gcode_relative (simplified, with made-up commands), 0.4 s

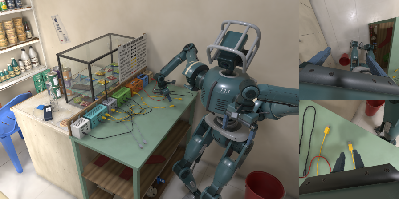R 22 -466 857, -39 16 -91, 38 92 -1, 27. L 307 281 1174, 0 0 -100, 0 -100 0, 110. Base. Camera 1040 672 1800, -50 -68 -53, -81 58 2

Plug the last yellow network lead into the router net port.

T1 G91 G1 X-3.7 Y2.3 Z-1.9 A0.3 B-0.3 C1.7 S26.5
